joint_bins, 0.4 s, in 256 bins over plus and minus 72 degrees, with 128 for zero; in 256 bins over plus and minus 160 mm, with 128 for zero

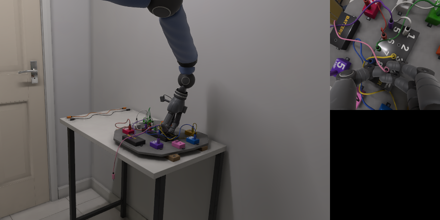R joints 77 58 -108 70 -63 19 102, 724 -587 872, -11 26 -96, 99 4 -10, 0, tips 0 -10 156, 15 12 158, -15 -2 155. Torso joints 913. Base. Camera -452 -1096 1335, 88 39 -27, 42 -91 6

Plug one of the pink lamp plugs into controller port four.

127 128 128 127 129 128 127 0 128 128 128 128 128 128 128 128 128 128 128 128 128
